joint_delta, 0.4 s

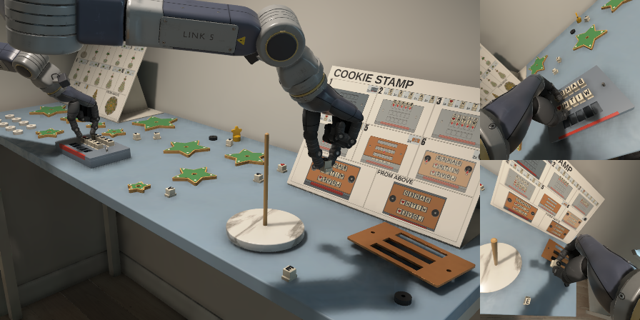R joints 94 80 -92 57 102 -50 -32, 405 -674 186, 0 0 -100, 98 -21 0, 2, tips 15 35 124, 16 61 125, 7 45 62, -11 43 56, -22 42 51. L joints 64 44 -124 114 -2 -74 76, 388 119 63, 2 0 -100, -100 -3 -2, 12, tips 15 -28 124, 15 -67 126, 7 -44 66, -10 -42 59, -22 -41 53. Torso joints 699. Base. Camera -246 -1144 473, 65 67 -34, 72 -70 0

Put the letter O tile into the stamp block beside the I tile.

R545589538623539424537498t502517495i502485494m500500500r500500500l501500501 L588587494558565545465501t500500500i500500500m499500507r500502506l501502506 B500500500
